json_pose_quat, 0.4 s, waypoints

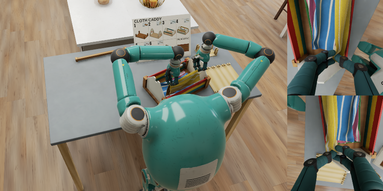R 397 -275 1035, 2 1 -100, 96 28 2, 0, tips 0 -4 143, 12 8 146, -12 0 143. L 345 -77 1016, 1 0 -100, -96 -28 -1, 0, tips 0 7 143, 12 -6 145, -12 -6 145. Base. Camera -548 403 2090, 60 -21 -77, -28 -96 5
{"right": {"position": [0.397, -0.275, 1.035], "rotation": [0.004, 0.599, 0.801, 0.009], "gripper": 0.000, "thumb": [0.000, -0.004, 0.143], "index": [0.012, 0.008, 0.146], "middle": [-0.012, 0.000, 0.143]}, "left": {"position": [0.345, -0.077, 1.016], "rotation": [0.002, -0.799, 0.601, -0.003], "gripper": 0.000, "thumb": [0.000, 0.007, 0.143], "index": [0.012, -0.006, 0.145], "middle": [-0.012, -0.006, 0.145]}, "base": [0.000, 0.000, 0.000]}

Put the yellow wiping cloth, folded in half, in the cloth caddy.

{"right": {"position": [0.395, -0.275, 1.032], "rotation": [0.000, 0.599, 0.801, 0.006], "thumb": [0.000, 0.012, 0.133], "index": [0.012, -0.010, 0.138], "middle": [-0.012, -0.009, 0.138]}, "left": {"position": [0.342, -0.078, 1.010], "thumb": [0.000, -0.010, 0.134], "index": [0.012, 0.008, 0.138], "middle": [-0.012, 0.008, 0.138]}}
